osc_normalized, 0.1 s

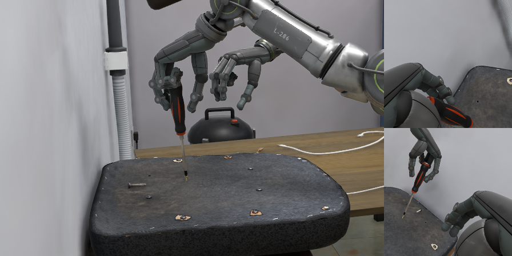R 829 -82 374, 27 41 -87, 70 54 47, 44, tips 18 24 148, 28 86 149, 8 86 149, -12 48 79, -26 47 71. L 910 176 417, 9 2 -100, -95 32 -8, 35, tips 17 -29 148, 28 -82 149, 7 -82 150, -12 -48 77, -25 -47 69. Camera 677 1450 672, 16 -96 -23, -99 -15 -4

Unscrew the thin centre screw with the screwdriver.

[0.000, 0.000, 0.000, 0.000, 0.000, 0.000, 0.22, 0.000, 0.000, 0.000, 0.000, 0.000, 0.000, 0.000, 0.000, 0.000, 0.000, 0.000, 0.000, 0.000, 0.000, 0.000, 0.004, -0.003, -0.001, 0.005, -0.009, -0.078, 0.39, 0.000, 0.000, 0.000, 0.000, 0.000, 0.000, 0.000, 0.000, 0.000, 0.000, 0.000, 0.000, 0.000, 0.000, 0.000]
